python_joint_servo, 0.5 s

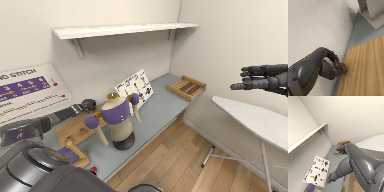R joints 78 53 -34 138 -117 81 -58, 392 -106 564, 36 84 -41, 92 -38 3, 96, tips 15 -12 123, 21 106 124, 4 106 125, -13 107 122, -28 104 102. L joints 11 70 -36 55 32 3 39, 432 724 55, 31 30 -90, -91 -17 -38, 25, tips 15 -28 124, 23 -67 125, 6 -68 125, -10 -40 62, -20 -39 55. Torso joints 388. Base. Camera 68 38 691, 70 33 -63, 42 -91 0
right.servo_j([1.365, 0.922, -0.587, 2.405, -2.041, 1.420, -1.020])
right.gripper.move(0.096)
right.move_thumb(0.015, -0.012, 0.123)
right.move_index(0.021, 0.106, 0.124)
right.move_middle(0.004, 0.106, 0.125)
right.move_ring(-0.013, 0.107, 0.122)
right.move_little(-0.028, 0.104, 0.102)
left.servo_j([0.184, 1.226, -0.630, 0.959, 0.554, 0.051, 0.679])
left.gripper.move(0.025)
left.move_thumb(0.015, -0.028, 0.124)
left.move_index(0.023, -0.067, 0.125)
left.move_middle(0.006, -0.068, 0.125)
left.move_ring(-0.010, -0.040, 0.062)
left.move_little(-0.020, -0.039, 0.055)
torso.move(0.388)
base.move(0.000, 0.000, 0.000)

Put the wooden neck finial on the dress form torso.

left.servo_j([0.105, 1.316, -0.556, 1.077, 0.585, -0.005, 0.701])
left.gripper.move(0.010)
left.move_thumb(0.017, -0.056, 0.113)
left.move_index(0.022, -0.052, 0.121)
left.move_middle(0.006, -0.054, 0.120)
left.move_ring(-0.010, -0.041, 0.057)
left.move_little(-0.021, -0.040, 0.052)
